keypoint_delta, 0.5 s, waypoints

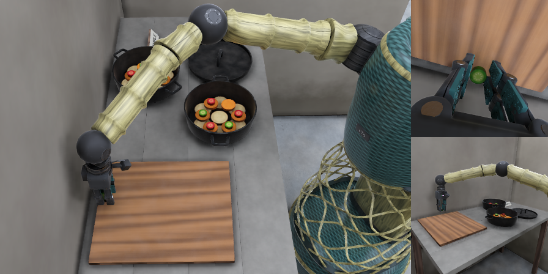R -296 1111 685, -5 100 0, 2 0 -100, 29. Base. Camera 1993, 0 78 63, 100 0 0

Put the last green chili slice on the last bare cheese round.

R630469637508500497493500507 B500500500
